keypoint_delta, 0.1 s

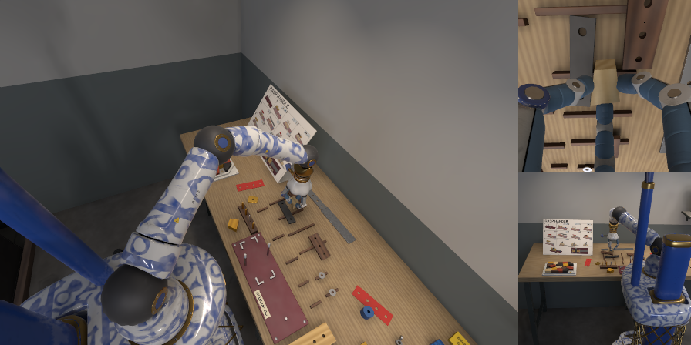R 175 767 552, 0 100 0, 100 0 -10, 22, tips 0 -19 146, 19 10 146, -14 8 146. Base. Camera 842, 3 74 68, 100 -4 0

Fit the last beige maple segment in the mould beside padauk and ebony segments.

R452500532512500499482501501t501510495i489490494m507495496 B500500500
